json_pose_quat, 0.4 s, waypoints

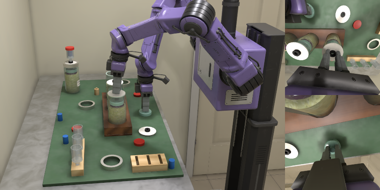R 364 -75 45, 0 0 -100, -2 -100 0, 18. L 496 41 188, 11 -2 -99, 19 98 0, 20. Base. Camera 584 1337 735, -13 -91 -40, -99 14 1
{"right": {"position": [0.364, -0.075, 0.045], "rotation": [0.000, 1.000, -0.010, 0.001], "gripper": 0.018}, "left": {"position": [0.496, 0.041, 0.188], "rotation": [0.053, 0.097, 0.994, -0.006], "gripper": 0.020}, "base": [0.000, 0.000, 0.000]}

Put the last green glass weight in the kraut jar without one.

{"right": {"position": [0.365, -0.076, 0.060], "rotation": [0.000, 1.000, 0.003, 0.001], "gripper": 0.013}, "left": {"position": [0.497, 0.041, 0.186], "gripper": 0.034}}
